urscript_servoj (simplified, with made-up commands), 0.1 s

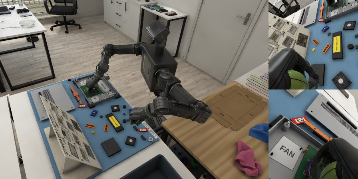R joints 78 27 -83 105 47 -75 62, 504 -13 24, 0 0 -100, 95 32 0, 0, tips 17 40 107, 19 52 108, 6 44 74, -10 40 66, -21 39 60. L joints 88 106 -61 102 120 -88 -37, 299 485 212, -1 0 -100, -77 64 0, 0, tips 13 -43 123, 18 -53 126, 6 -44 68, -10 -41 61, -22 -40 55. Torso joints 256. Base. Camera 520 1072 954, -23 -74 -64, -97 25 7
right: servoj([1.3536, 0.4638, -1.4559, 1.8346, 0.8214, -1.3087, 1.0855])
right: rq_move(255)
right: set_thumb([0.017, 0.040, 0.107])
right: set_index([0.019, 0.052, 0.108])
right: set_middle([0.006, 0.044, 0.074])
right: set_ring([-0.010, 0.040, 0.066])
right: set_little([-0.021, 0.039, 0.060])
left: servoj([1.5355, 1.8530, -1.0626, 1.7757, 2.1005, -1.5327, -0.6479])
left: rq_move(255)
left: set_thumb([0.013, -0.043, 0.123])
left: set_index([0.018, -0.053, 0.126])
left: set_middle([0.006, -0.044, 0.068])
left: set_ring([-0.010, -0.041, 0.061])
left: set_little([-0.022, -0.040, 0.055])
set_torso([0.256])
set_base([0.000, 0.000, 0.0000])

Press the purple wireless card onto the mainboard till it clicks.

right: servoj([1.3368, 0.4625, -1.4639, 1.8313, 0.8033, -1.2986, 1.0906])
right: set_thumb([0.018, 0.044, 0.104])
right: set_index([0.020, 0.046, 0.105])
right: set_middle([0.006, 0.044, 0.071])
right: set_ring([-0.010, 0.040, 0.063])
right: set_little([-0.021, 0.039, 0.058])
left: servoj([1.5351, 1.8520, -1.0627, 1.7747, 2.1001, -1.5327, -0.6480])
left: set_thumb([0.015, -0.046, 0.122])
left: set_index([0.018, -0.051, 0.125])
left: set_ring([-0.010, -0.041, 0.060])
left: set_little([-0.021, -0.040, 0.055])
set_base([0.000, 0.000, 0.0003])
